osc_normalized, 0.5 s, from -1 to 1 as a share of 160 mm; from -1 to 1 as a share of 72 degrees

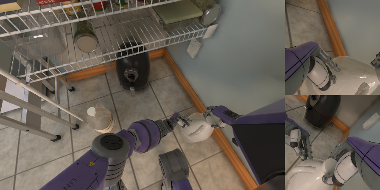R 295 -397 295, 0 0 -100, 100 0 0, 39, tips 20 19 124, 25 74 126, 5 71 125, -10 43 56. L 331 -326 210, -51 -77 -38, -83 32 46, 2, tips 10 -34 120, 28 -51 126, 2 -52 125, -10 -41 66. Camera 266 -23 867, 44 -17 -89, -35 -94 0

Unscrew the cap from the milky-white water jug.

[0.000, 0.000, 0.000, 0.000, 0.000, 0.000, -0.16, -0.018, -0.049, 0.001, -0.006, 0.052, -0.002, 0.005, 0.074, 0.002, 0.000, -0.014, 0.043, 0.000, 0.000, 0.000, 0.000, 0.000, 0.000, 1.00, 0.042, -0.167, -0.061, -0.052, 0.106, -0.042, 0.011, 0.080, -0.053, 0.000, 0.000, -0.019]
